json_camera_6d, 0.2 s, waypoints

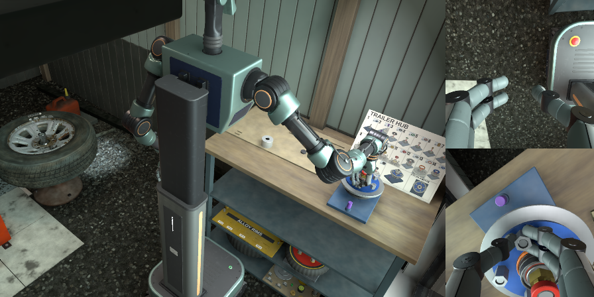R 581 150 1568, -7 78 62, -39 -59 70, 6, tips 0 -10 145, 12 12 146, -12 13 147. L -314 176 1963, -16 73 66, 72 54 -43, 30, tips 0 24 145, 12 -23 147, -12 -23 147. Base. Camera 2028, 6 -78 -62
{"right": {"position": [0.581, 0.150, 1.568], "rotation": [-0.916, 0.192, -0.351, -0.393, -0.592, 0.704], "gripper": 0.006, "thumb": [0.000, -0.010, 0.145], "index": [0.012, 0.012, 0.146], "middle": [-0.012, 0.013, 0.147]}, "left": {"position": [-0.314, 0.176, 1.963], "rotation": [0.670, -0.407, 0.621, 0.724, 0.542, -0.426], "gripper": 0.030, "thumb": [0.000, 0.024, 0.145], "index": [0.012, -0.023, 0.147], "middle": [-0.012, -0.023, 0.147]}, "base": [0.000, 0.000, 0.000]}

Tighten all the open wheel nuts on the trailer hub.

{"right": {"position": [0.583, 0.149, 1.569], "rotation": [-0.924, 0.187, -0.333, -0.377, -0.591, 0.713], "gripper": 0.000, "thumb": [0.000, -0.009, 0.145], "index": [0.012, 0.012, 0.146], "middle": [-0.012, 0.009, 0.145]}, "left": {"position": [-0.313, 0.176, 1.963], "rotation": [0.670, -0.405, 0.622, 0.724, 0.542, -0.426], "gripper": 0.030, "thumb": [0.000, 0.024, 0.146], "index": [0.012, -0.023, 0.147], "middle": [-0.012, -0.023, 0.147]}, "base": [0.000, 0.000, 0.000]}
